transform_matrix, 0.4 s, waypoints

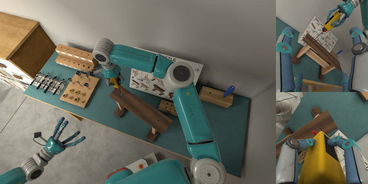R 542 -139 353, 0 0 -100, 64 -77 0, 34, tips 0 -24 122, 23 0 122, 0 23 122, -25 0 122. L 418 132 309, 45 -89 -8, 5 -7 100, 126, tips 0 73 123, 73 0 123, 0 -73 123, -73 0 123. Base. Camera 116 -114 1025, 42 -13 -90, -42 -91 -7
right matrix: 0.767 0.642 -0.004 0.542 0.642 -0.767 -0.003 -0.139 -0.004 0.000 -1.000 0.353; gripper: 0.034; thumb: 0.000 -0.024 0.122; index: 0.023 0.000 0.122; middle: 0.000 0.023 0.122; ring: -0.025 0.000 0.122
left matrix: 0.892 0.046 0.449 0.418 0.452 -0.065 -0.890 0.132 -0.012 0.997 -0.079 0.309; gripper: 0.126; thumb: 0.000 0.073 0.123; index: 0.073 0.000 0.123; middle: 0.000 -0.073 0.123; ring: -0.073 0.000 0.123
base: 0.000 0.000 0.000

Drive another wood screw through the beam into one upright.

right matrix: 0.762 0.647 -0.007 0.543 0.647 -0.762 0.001 -0.140 -0.005 -0.005 -1.000 0.340; gripper: 0.020; thumb: 0.000 0.015 0.090; index: -0.024 0.000 0.072; middle: -0.001 -0.025 0.074; ring: 0.023 0.000 0.074
left matrix: 0.892 0.047 0.449 0.419 0.452 -0.066 -0.890 0.132 -0.012 0.997 -0.080 0.309; index: 0.074 0.000 0.123
